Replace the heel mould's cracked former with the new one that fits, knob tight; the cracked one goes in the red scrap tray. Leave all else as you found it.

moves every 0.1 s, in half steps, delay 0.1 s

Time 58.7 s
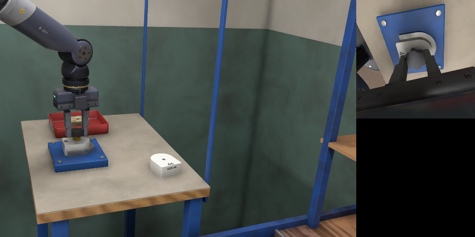C519 R437609513500600500591500542034e392497464

R500500500500616500500
R500500500499610498500
R500500500500568500500
R500500500500526500500
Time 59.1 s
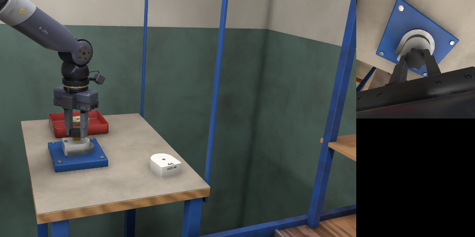C519 R437609513500600500591500459034e392497465

hold
hold
R500500500500482500515
R500500500500460500500
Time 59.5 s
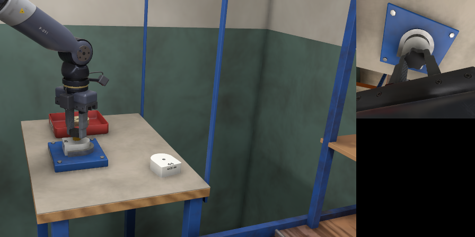C519 R437609513500600500586500449034e392498465

R500500500500430500500
R499500498500404500500
R501500497500392500500
R501498497500390500500
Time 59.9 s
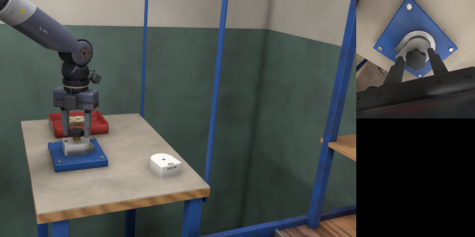C519 R437609514500600500600500496049e393498465

R499498498500392500500
R499498498500390500500
R499500498500390500500
R499500498500390500500
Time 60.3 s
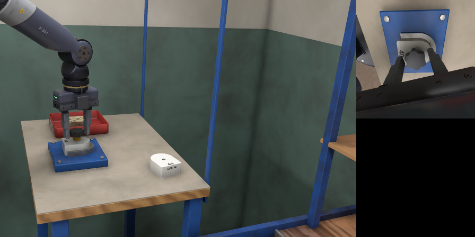C519 R437609514501600500571499570049e392498465

R499498498498390501500
R501498497498392501500
R501500497500390500500
R499500498500390500500
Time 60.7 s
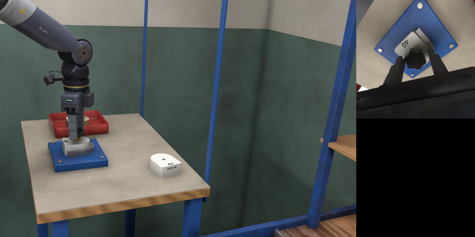C519 R437609514501600500496500600049e392498465

R499498498500392500500
R500498500500390500500
R500498500500392500500
R499500498498390501500
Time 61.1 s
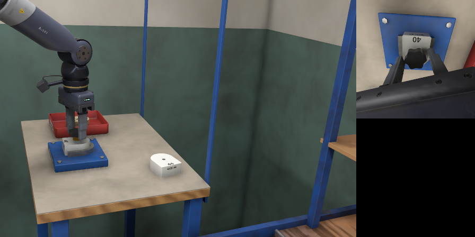C519 R437609514501600500424500565049e392497465

R501500497498390501500
R501498497500392500500
R499498498500392500500
R499500498500390500500
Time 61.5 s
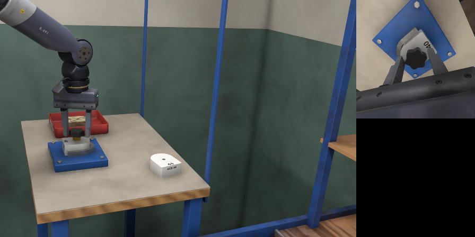C519 R437609514501600500401501488049e392498465

R499500498500390500500
R499498498500390500500
R499498498498390501500
R500498500498396501500
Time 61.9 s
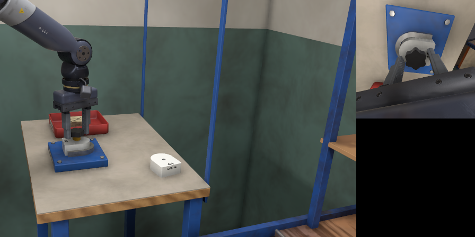C519 R437609514501600500442501419049e392497464

R502500499500422500500
R501500497500454500460
R499500498500482500460
R499498498500506500460
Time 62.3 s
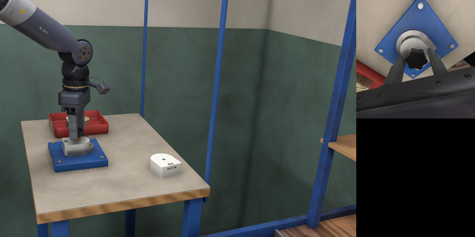C519 R437609514501600500496500400044e393498465

R500498500502552499464
R500498500502594499500
R500498500502612499500
R500498500502614499500
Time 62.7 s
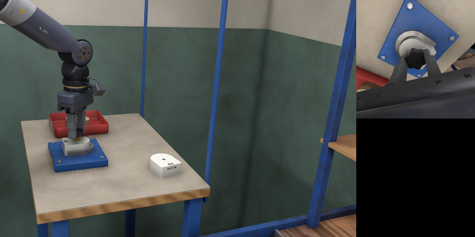C519 R437609513500600500462500408034e393498465

R500498500502616499500
R500498500501614497500
R500498500501614497500
R500498500501614497500
